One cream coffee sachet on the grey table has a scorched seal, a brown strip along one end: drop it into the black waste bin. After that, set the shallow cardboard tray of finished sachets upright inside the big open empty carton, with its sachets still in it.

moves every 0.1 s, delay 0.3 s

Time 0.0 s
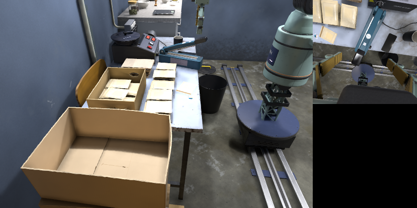C537 R565605587500600500511500599176e636426585

hold
R499494498
R498484494500500500496
R497479486500497500500
R494481476500492500493
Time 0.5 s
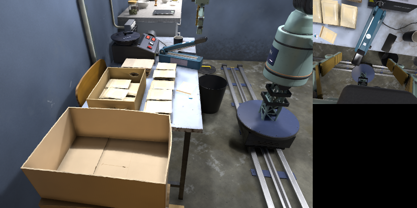C537 R565604587500600500511500599176e636426585

R490489466500487500500
R488495460500483499493
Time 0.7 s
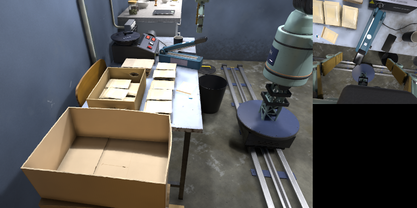C537 R565599585500600500509500600172e640423583

R487499458500481499500
R486501457499481500494
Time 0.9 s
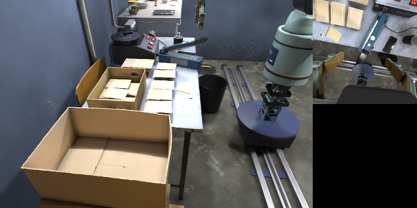C537 R563596578499600500500500600165e641423580

R488501457499481500500
R488500457498481500493
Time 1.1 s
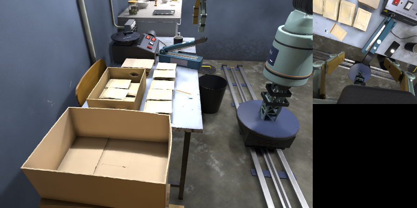C537 R560596569500600501486499599158e639424575

R487500457498481501500
R487500457498481501493
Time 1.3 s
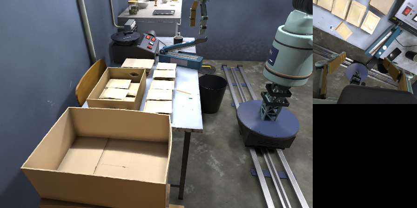C537 R557596560501600502472499596153e637426570

R487500457499481500500
R488501458499481500493
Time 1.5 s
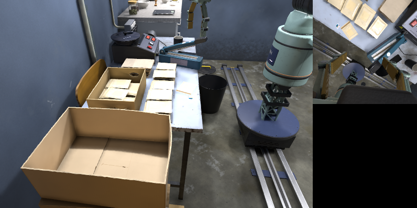C537 R555596550500600501459499591146e636427565

R488503459498481500500
R489504461498482501493
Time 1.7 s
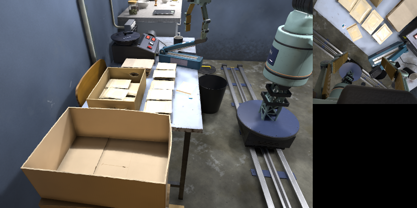C537 R552596541501600501446499584139e634429560

R489507465498482501500
R491509468498481501495
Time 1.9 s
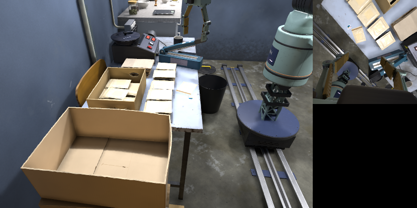C537 R550596532501600501435499576133e632431555

R491513472498483501500
R493518473499485501495
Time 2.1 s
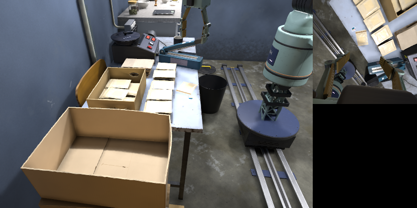C537 R547598525501600501425500566126e630434551

R492529476499490501500
R493541478499496500496
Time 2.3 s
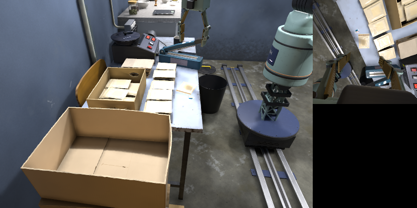C537 R545600518501600501417500555121e628436547

R495551484
R497556492499501501497
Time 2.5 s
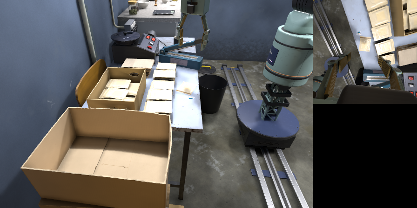C537 R544605513500600501412500548116e624440543

R500556498
R500554500
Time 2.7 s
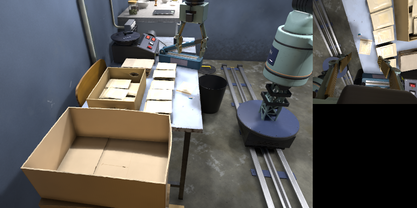C537 R543616509502600501412501547112e618447539

R500545501
R500533501
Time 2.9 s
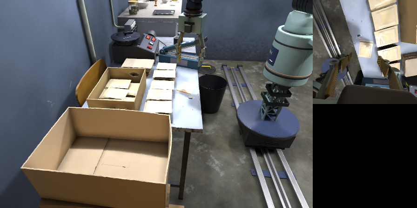C537 R542628508502600501412501548109e613454536

R500518501
R501507501499500501500
